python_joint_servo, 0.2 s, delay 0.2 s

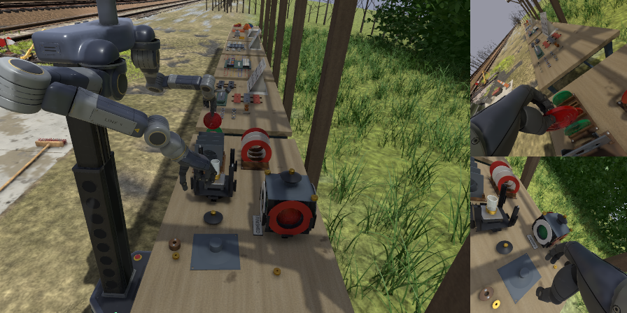R joints 96 101 -116 119 99 -26 -17, 365 -318 301, 0 -1 -100, 87 50 -1, 58, tips 15 10 124, 24 83 125, 6 83 125, -10 40 66, -21 39 59. L joints 93 53 -98 108 13 -104 100, 346 472 234, 1 4 -100, 1 -100 -4, 1, tips 16 -40 124, 24 -56 125, 7 -56 125, -10 -42 56, -22 -42 51. Torso joints 819. Base. Camera 480 -1100 841, 0 87 -48, 100 2 5
right.servo_j([1.676, 1.769, -2.020, 2.077, 1.729, -0.455, -0.304])
right.gripper.move(0.058)
right.move_thumb(0.015, 0.010, 0.124)
right.move_index(0.024, 0.083, 0.125)
right.move_middle(0.006, 0.083, 0.125)
right.move_ring(-0.010, 0.040, 0.066)
right.move_little(-0.021, 0.039, 0.059)
left.servo_j([1.624, 0.921, -1.717, 1.884, 0.235, -1.807, 1.753])
left.gripper.move(0.001)
left.move_thumb(0.016, -0.040, 0.124)
left.move_index(0.024, -0.056, 0.125)
left.move_middle(0.007, -0.056, 0.125)
left.move_ring(-0.010, -0.042, 0.056)
left.move_little(-0.022, -0.042, 0.051)
torso.move(0.819)
base.move(0.000, 0.000, 0.000)

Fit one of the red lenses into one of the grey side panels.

right.servo_j([1.679, 1.771, -2.019, 2.080, 1.730, -0.455, -0.304])
right.gripper.move(0.057)
right.move_ring(-0.010, 0.040, 0.065)
left.servo_j([1.564, 0.838, -1.801, 1.908, 0.159, -1.875, 1.864])
left.gripper.move(0.000)
left.move_thumb(0.025, -0.092, 0.082)
left.move_index(0.017, -0.026, 0.107)
left.move_middle(0.004, -0.030, 0.106)
left.move_ring(-0.010, -0.043, 0.056)
